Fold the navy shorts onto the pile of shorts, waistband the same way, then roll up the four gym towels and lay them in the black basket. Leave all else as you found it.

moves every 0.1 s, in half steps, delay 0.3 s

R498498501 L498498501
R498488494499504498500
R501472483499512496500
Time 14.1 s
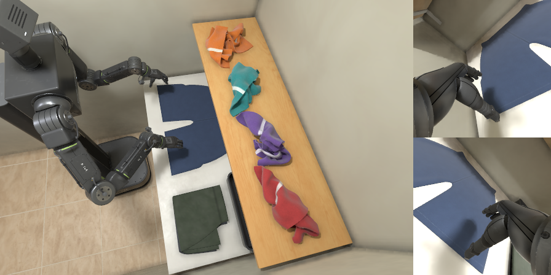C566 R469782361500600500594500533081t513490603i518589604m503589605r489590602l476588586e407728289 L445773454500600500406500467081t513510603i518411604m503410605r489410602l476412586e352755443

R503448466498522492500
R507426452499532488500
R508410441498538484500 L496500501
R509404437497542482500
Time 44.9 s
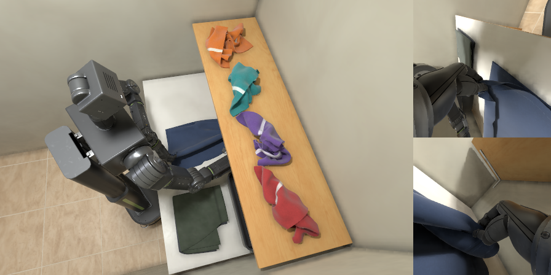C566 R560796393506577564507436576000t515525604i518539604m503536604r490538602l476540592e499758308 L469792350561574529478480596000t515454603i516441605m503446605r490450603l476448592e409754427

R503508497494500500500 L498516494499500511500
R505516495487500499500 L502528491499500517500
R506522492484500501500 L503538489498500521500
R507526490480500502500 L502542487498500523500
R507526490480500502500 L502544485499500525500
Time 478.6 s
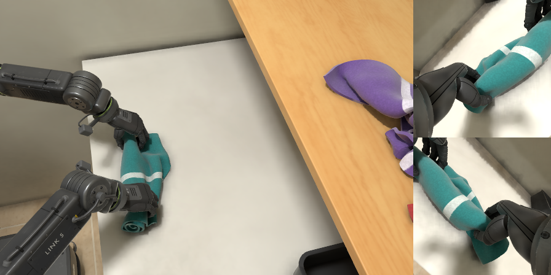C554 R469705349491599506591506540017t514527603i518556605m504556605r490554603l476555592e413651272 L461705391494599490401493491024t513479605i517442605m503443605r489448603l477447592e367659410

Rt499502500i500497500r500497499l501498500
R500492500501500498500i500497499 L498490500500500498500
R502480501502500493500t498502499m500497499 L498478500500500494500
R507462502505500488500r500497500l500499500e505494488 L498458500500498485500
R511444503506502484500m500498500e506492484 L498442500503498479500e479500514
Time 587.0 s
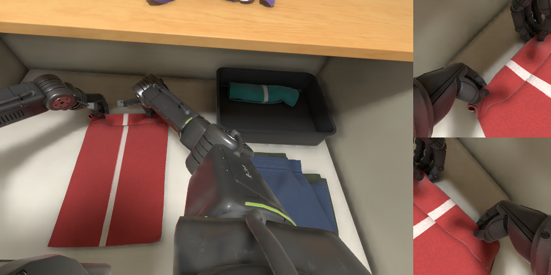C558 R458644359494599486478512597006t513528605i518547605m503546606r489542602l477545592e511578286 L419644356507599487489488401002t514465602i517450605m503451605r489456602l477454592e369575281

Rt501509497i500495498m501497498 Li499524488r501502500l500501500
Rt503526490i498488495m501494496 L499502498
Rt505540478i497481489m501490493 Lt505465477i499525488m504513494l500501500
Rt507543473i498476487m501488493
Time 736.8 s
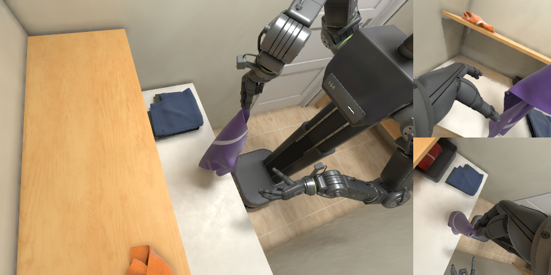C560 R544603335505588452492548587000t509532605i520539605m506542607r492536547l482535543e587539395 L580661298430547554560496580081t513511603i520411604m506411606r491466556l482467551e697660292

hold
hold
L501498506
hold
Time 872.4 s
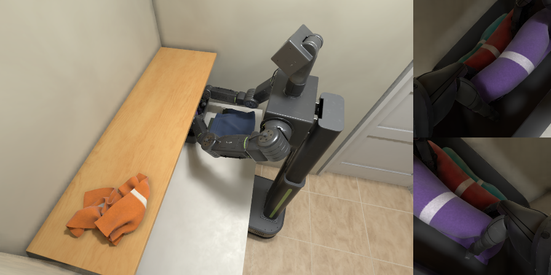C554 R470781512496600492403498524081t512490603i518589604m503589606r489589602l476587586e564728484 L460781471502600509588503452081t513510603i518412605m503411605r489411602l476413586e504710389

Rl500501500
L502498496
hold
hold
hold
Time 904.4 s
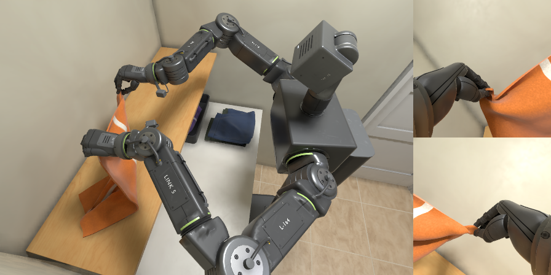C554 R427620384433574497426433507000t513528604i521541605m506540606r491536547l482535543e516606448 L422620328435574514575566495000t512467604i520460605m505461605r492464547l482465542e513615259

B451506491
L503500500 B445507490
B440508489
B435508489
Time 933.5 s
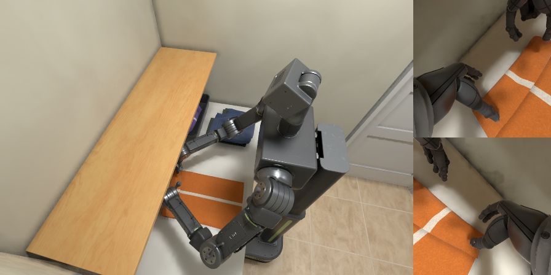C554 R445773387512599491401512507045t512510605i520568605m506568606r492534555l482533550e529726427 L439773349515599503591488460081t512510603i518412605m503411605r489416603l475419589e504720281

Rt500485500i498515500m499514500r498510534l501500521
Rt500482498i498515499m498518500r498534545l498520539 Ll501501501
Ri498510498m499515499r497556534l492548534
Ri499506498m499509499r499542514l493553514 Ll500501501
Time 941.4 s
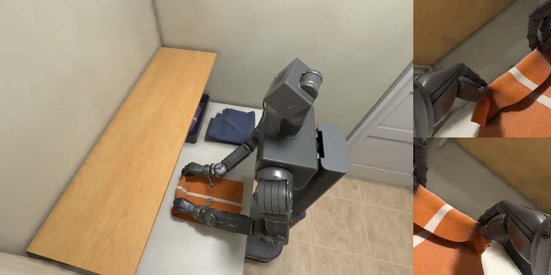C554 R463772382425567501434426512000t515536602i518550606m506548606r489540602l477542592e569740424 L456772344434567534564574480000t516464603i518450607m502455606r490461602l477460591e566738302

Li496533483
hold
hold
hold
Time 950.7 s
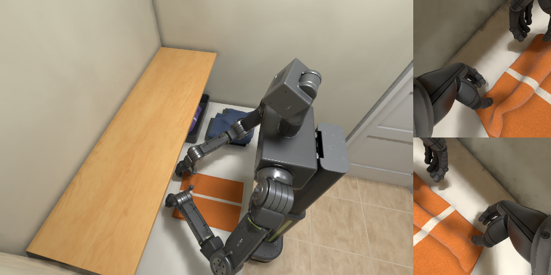C554 R461774383513599490401514507034t513516604i518562605m504563605r489563602l477565592e541732430 L454774345516599503591486460034t513484604i518438605m503437605r490437602l477436591e513722272

L501498501
hold
hold
R508500500t500497500i500503500m500503500r500503500l500503500 L507500499501500501500t500503500i500497500m500497500r500497500l500497500
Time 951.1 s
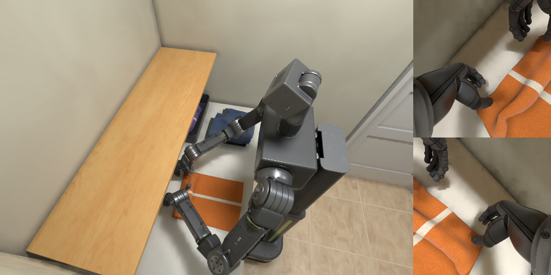C554 R459773383514598490401515507034t513516604i518562605m504563605r489563602l477565592e538730431 L452773345518598502590484460034t513484604i518438605m503437605r490437602l477436591e510721274

R517500498500500503500 L516500496501500504500
R529500496500500506500 L526500495503498506500
R536500495501500510500 L533502494504498510500
R540502493501502510500 L538502495505498512500
R541504495501502513500 L538504495505500512500
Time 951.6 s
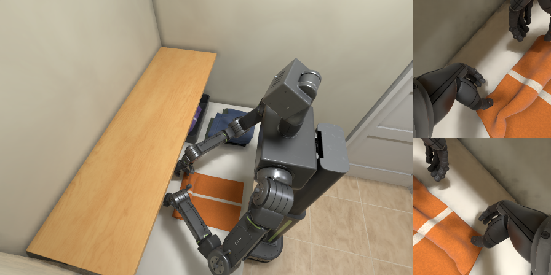C554 R461774383514599490401515507038t513514604i518565605m504565605r489565602l477567592e538730431 L453774345517599502591486460038t513486604i518435605m503435605r490435602l477433591e511721274

R543506493501502513500 L538506495505500512500
R541508492501500516500 L537510493505498514500
R540512493502500517500 L536514492506498516500
R539518492501502518500 L534516493508498517500
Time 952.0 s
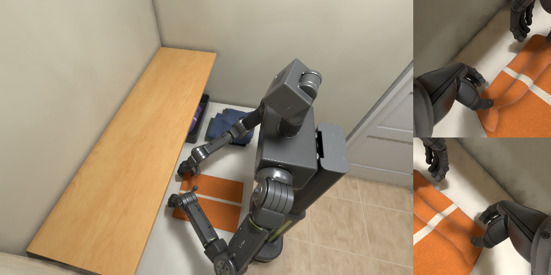C554 R466774382508599491401509508039t513513604i518565605m504566605r489566602l477568592e544732433 L458774344511599505592492461039t513486604i518435605m503434605r490435602l477433591e516722270

R533524494501502518500 L529522496508498517500
R524530497502502517500 L521528497506500516500
R516532499501500513500 L514530498505500512500
R510530499500500508500 L507528499
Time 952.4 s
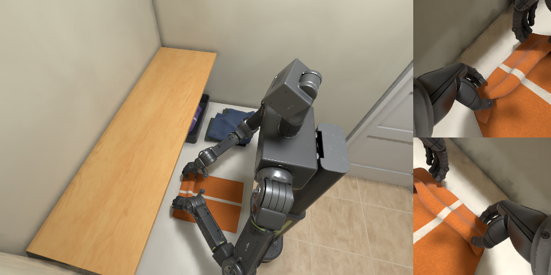C554 R472776381498600491400499509039t513513604i518565605m504566605r489566602l477568592e551735434 L463776343502600509592501461039t513486604i518435605m503434605r490435602l477433591e523723267

R506524500500500506500 L506524500501500504500
R503518500 L503518500
hold
hold
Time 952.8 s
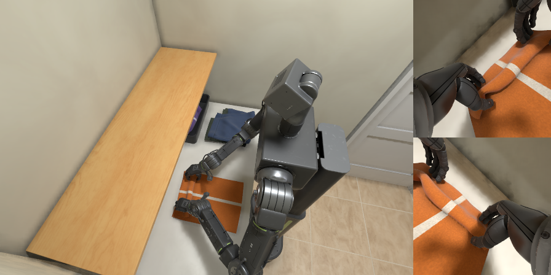C554 R474781380492599492401492509039t513513604i518565605m504566605r489566602l477568592e557736434 L465781342496599511592508462039t513486604i518435605m503434605r490435602l477433591e528725266

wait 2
R501500501t500506500i500495500m500495500r500495500l500496500 Lt500494500i500505500m500505500r500505500l500506500
hold
Ri500495500m500495500r500495500l500496500 Lm500505500r500505500l500506500
Rt500504500i500495500m500495500r500494500l500496500 Lt500496500i500505500m500505500r500505500l500506500
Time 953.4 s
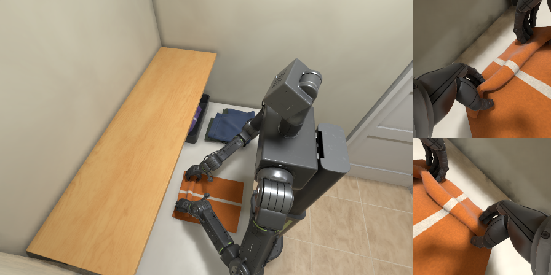C554 R474783380490599492401491509039t513513604i518565605m504565605r489566602l477568592e558736433 L465783342495599511592509462039t513486604i518435605m503434605r490435602l477433591e530725267

Rt500504500i500495500m500495500r500494500l500496500 Lt500496500m500505500r500505500l500506500
Rt500504500i500495500m500495500r500494500l500495500 Lt500496500i500504500m500505500r500505500l501505500
Rt500504500i500495500m500495500r500494500l500495500 Lt500496500i500505500m500505500r500505500l501505500
Rt500504500i500495500m500495500r500494500l500494500 Lt500496500m500505500r500505500l500505500
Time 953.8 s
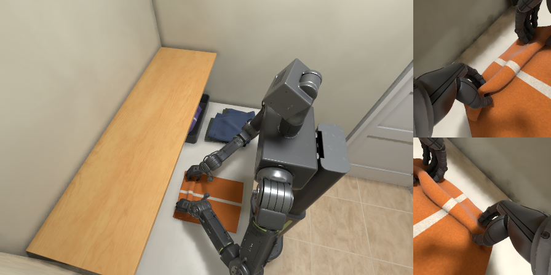C554 R474783380490599492401491509028t513519604i518559605m504560605r489560602l476563592e558736433 L465783342495599511592509462028t513480604i518440605m503440605r490440602l476440591e529725267

Rt500505500i500495500m500494500r500494500l501494500 Lt500496500i500505500m500505500r500506500l500504500
R500500500t500505500i500495500m500494500r500494500l501494500 L501500501t500495500i500505500m500505500r500506500l500504500
Rt500505500i500495500m500494500r500494499l500494500 Lt500495500i500505500m500505500r500506500l500505500
Rt500506500i500494500m500493499r500494499l500494500 Lt500495500i500505500m500506500r500506500
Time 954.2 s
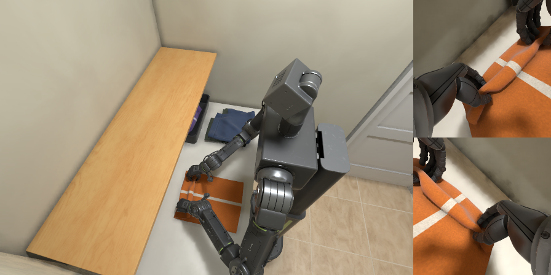C554 R474783380490599492401491509018t513523605i518553605m504554606r489552603l476556592e558736433 L465783342495599511592509462018t513476605i518446605m503445605r490446602l477447592e529725267

Rt499507500i500494500m500493499r500494500l500494500 Lt499495500i500506500m500506500r500506499l500505500
Rt499508499i500493499m500492498r500495500l500494500 Lt499495500i500506500m500506500r500506499l500505500
Rt499505499i500492498m500493499r501495500l500494500 Lt499493499i500507499m500507499r500506500l500505500
Rm500494500l500495499 Lt500491499i500508498m500508499r500505500l501505500
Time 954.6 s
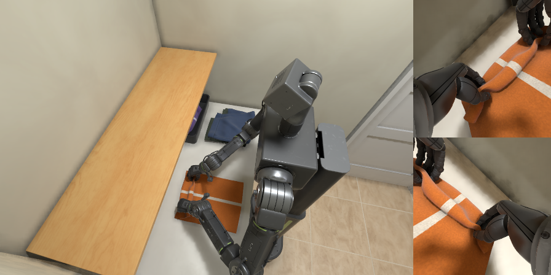C554 R474783380490599492401491509010t513526605i518548606m503550607r489545602l477549592e558736433 L465783342495599511592509462008t513471605i518451606m503451606r490453603l477453592e529725267

Ri499497499m500495500 Lt500496499i500508498m500503499
Rt500515496i499494498m500498498 Lt500485495i499508497m501506497
Rt502531487i498485494m501494496 Lt503468486i497517493m501511494
Rt505543475i497477488m501490493 Lt505456474i496524488m502515492
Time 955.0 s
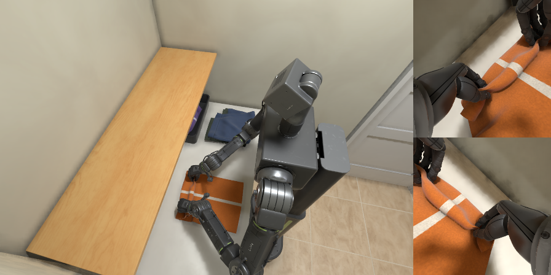C554 R474783380490599492401491509004t514527606i519544606m503543606r490540603l476541592e557736433 L465783343495599511592509462004t513471606i518454606m503454607r489460603l476458592e529725267

Rt506545471i498474486m501488493 Lt506454470i496527486m502516491
Ri499474486 Lt506454469m503516491
Li496527485
Lt507454470
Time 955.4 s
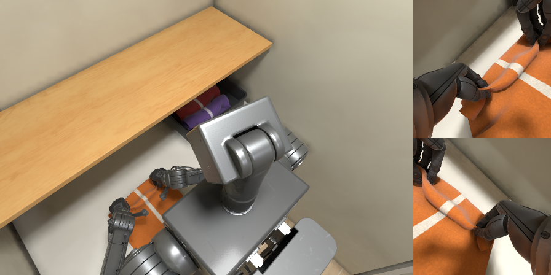C556 R454763366488599499422491562000t513531605i516545606m504542605r490539602l476540591e552717364 L426763339502599512556509418002t514469606i520455606m502455607r489461602l477460592e438706240

hold
R502496500501500502500 L500498500501500502500
R502490500505502505500e505498503 L500492500505498503500
R500482502509502513500 L498482501513498507500
R497476503514502518500 L497474503519498513500
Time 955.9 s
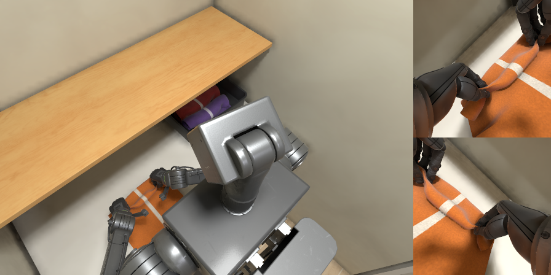C556 R454763366488599499422491562000t514532605i518545606m504542605r490539602l476540591e552717364 L426763339502599512556509418001t513469606i518455606m503456606r489462602l477460592e438706240

R494472507517502523500 L494472507523498516500
R491474510518502525500 L491474510526498519500
R488478515518502525500 L488480515527496517500
R485486519519502523500 L482486520527496517500
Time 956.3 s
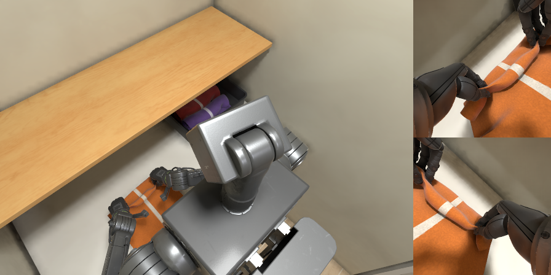C556 R453761366481598504423483562000t514532605i518545606m504542606r490539602l476540591e554717364 L425761340498598519556517419001t513468606i518455606m503455606r489462602l477460592e440706239

R482492522517504523500 L479490524525496517500e535520507
R479496524517504523500 L479496524523498516500
R479500526515504520500 L478498523521498516500
R479500524515502520500m501487492 L478502523521498516500
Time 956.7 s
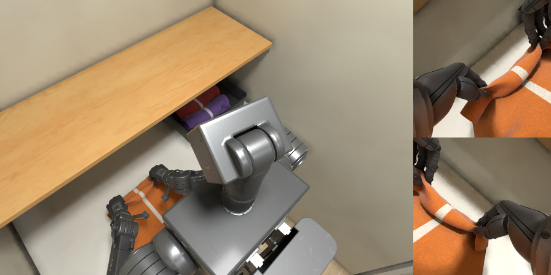C556 R450757369469594514427467560000t514532605i518545606m504542606r490539602l476540591e556717362 L422757343488594533555533424000t513468605i518454607m503455607r489462602l477460592e445708237

R482504522514502518500 L480504522519498513500
R483508518514502518500 L485510519517498513500
R488512514511502515500 L488512514514498510500
R492512508508500510500 L494512509510498509500
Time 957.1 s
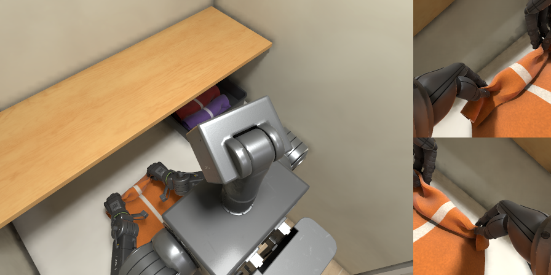C556 R446757374459588523433454558000t514533605i518545606m503542606r490539602l476540591e555718360 L418757347480588543552547429000t513468605i518454607m503455607r489462602l477460592e451712239

R497510503505500505500 L497508503
R500504502503500503500 L500504502
hold
hold
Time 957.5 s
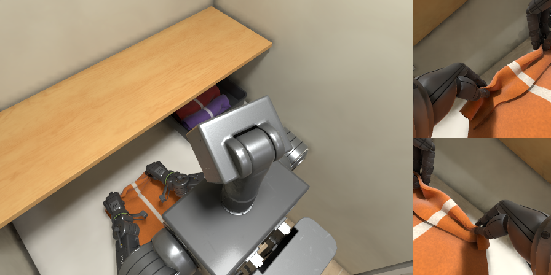C556 R444759376452583528437445555000t514533605i518545606m503542606r490539602l476540591e553719358 L416759350476583550550555433000t513468605i518454607m503455607r489462602l477460592e459715243

hold
L502498499502500500500
R500496500503500505500 L502492499505500503500
R500492500506500508500 L502486499509500504500
R500486500509502513500 L502478500513498507500
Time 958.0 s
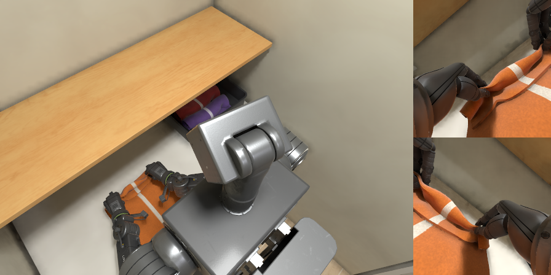C556 R444759376452583529438444555000t514533605i518545606m503542606r490539602l476540591e553719357 L415759350475583550550556434000t513468605i518454607m503455607r489462602l477460592e461716244

R500480502512502518500 L500472502515498512500
R497476505514502518500 L499468504519498513500
R493476511514502518500 L497470505519498513500
R490478514513502516500 L491474510515498512500
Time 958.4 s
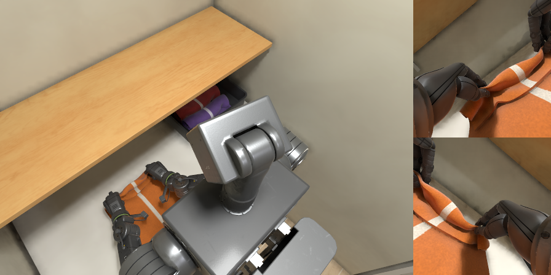C556 R443758377448580532440440553000t514533605i518545606m503542606r490539602l476540591e553719356 L415757350473579554549560437000t513467605i518454607m503455607r489462602l477460592e465717244

R485480517511502515500 L486480513514498510500
R480486520507502512500 L483484518510498509500
R478492521506500510500 L480492520509498506500
R478498523505500505500i496473485 L480498522507498504500
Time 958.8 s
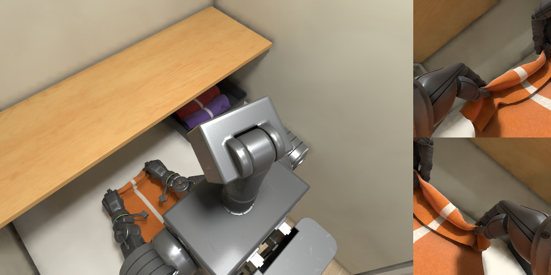C556 R442754379442572538447431549000t514533605i518545606m503542606r490539602l476540591e553719356 L414752351467572561545569443000t513467605i518454607m503455607r489462602l477460592e475719249

R479502524 L480504522505498503500
R482508520 L482508520
R485510517 L486512515500500500500
R491510510 L492512508498500500500
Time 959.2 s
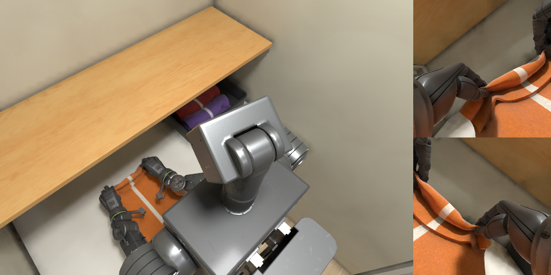C556 R438753382438567541450427547000t514533605i519546607m503542606r490539602l476540591e549719357 L411751355464568564543573447000t513467605i518454607m503455607r489462602l477460592e479720256

R495510505498500500500 L497510503
L500506502498500500500
R500502500
hold
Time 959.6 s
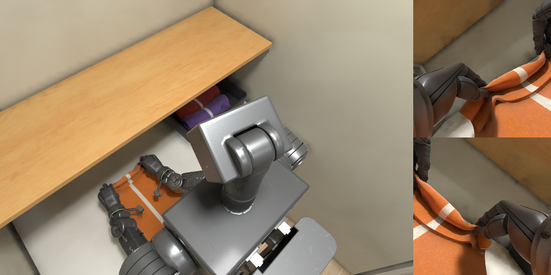C556 R436755385438567541451426546000t514533605i519546607m503542606r490539602l476540591e546718359 L408753357464567564543573447000t513467605i518454607m503455607r489462602l477460592e478721261

hold
R505498495 L505498495
R509498490502500500500 L509496490502500500500
R516498486 L517494484
R520496480503500503500 L520492478503500503500
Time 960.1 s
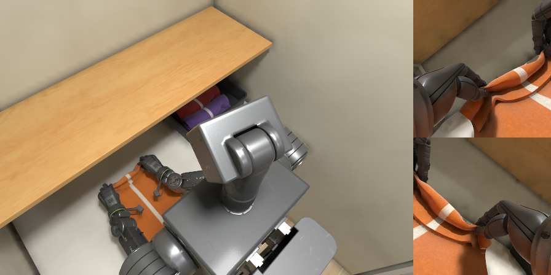C556 R435755385439568540450427547000t514533605i519546607m503542606r490539602l476540591e545718359 L408754358464568564543573447000t513467605i518454607m503455607r489462602l477460592e478721261

R522498479 L523492475
R522498477 L525494475
R522498477 L525496475
R522500477 L525498475
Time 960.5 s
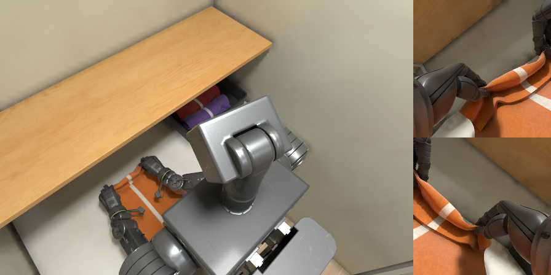C556 R437755384438567541451427546000t514533605i519546607m503542606r490539602l476540591e547718358 L410753356464567564543573448000t513467605i518454607m503455607r489462602l477460592e480721259

R522502477e517502498 L523502475
R522506479 L523504475e531494491
R522508479 L523508475
R520510478498500500500 L523510475499500498500
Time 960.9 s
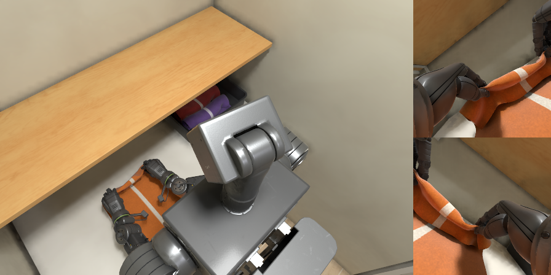C556 R440755380438567541451426546000t514533605i519546607m503542606r490539602l476540591e550719356 L414753352463567565542574448000t513467605i518454607m503455607r489462602l477460592e484720256

R520510478 L524514477
R520512480499500498500 L522514479
R517512482497500495500 L520516480497500497500
R517512484495500495500 L517516484495500497500
